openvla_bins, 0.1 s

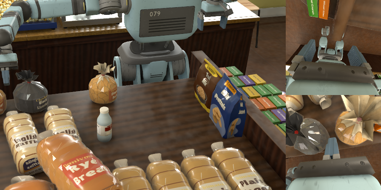R -520 -51 1693, 15 97 -18, -96 10 -25, 0. L 292 -296 1886, -4 86 51, -95 12 -28, 94. Camera 941, 4 -86 -51

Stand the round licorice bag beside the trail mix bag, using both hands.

130 138 126 128 128 128 3 128 128 128 128 128 128 255
